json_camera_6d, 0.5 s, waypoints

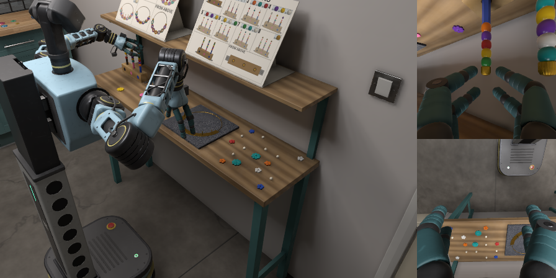R -107 -49 1156, -1 81 58, -66 -44 60, 112, tips 19 -66 131, 19 66 131, -19 66 131, -19 -66 131. L -373 -477 1915, 88 33 35, -10 -58 81, 25, tips 18 21 131, 19 -21 131, -19 -17 130, -19 18 131. Base. Camera 1706, 1 -81 -58
{"right": {"position": [-0.107, -0.049, 1.156], "rotation": [-0.750, 0.379, -0.542, -0.661, -0.444, 0.605], "gripper": 0.112, "thumb": [0.019, -0.066, 0.131], "index": [0.019, 0.066, 0.131], "middle": [-0.019, 0.066, 0.131], "ring": [-0.019, -0.066, 0.131]}, "left": {"position": [-0.373, -0.477, 1.915], "rotation": [-0.471, 0.743, 0.475, -0.104, -0.581, 0.807], "gripper": 0.025, "thumb": [0.018, 0.021, 0.131], "index": [0.019, -0.021, 0.131], "middle": [-0.019, -0.017, 0.130], "ring": [-0.019, 0.018, 0.131]}, "base": [0.000, 0.000, 0.000]}

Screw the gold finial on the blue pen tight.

{"right": {"position": [-0.107, -0.049, 1.156], "rotation": [-0.750, 0.379, -0.542, -0.661, -0.444, 0.605], "gripper": 0.112, "thumb": [0.019, -0.066, 0.131], "index": [0.019, 0.066, 0.131], "middle": [-0.019, 0.066, 0.131], "ring": [-0.019, -0.066, 0.131]}, "left": {"position": [-0.377, -0.475, 1.917], "rotation": [-0.441, 0.831, 0.338, -0.431, -0.527, 0.733], "gripper": 0.025, "thumb": [0.018, 0.021, 0.131], "index": [0.019, -0.021, 0.131], "middle": [-0.019, -0.020, 0.131], "ring": [-0.019, 0.020, 0.131]}, "base": [0.000, 0.000, 0.000]}
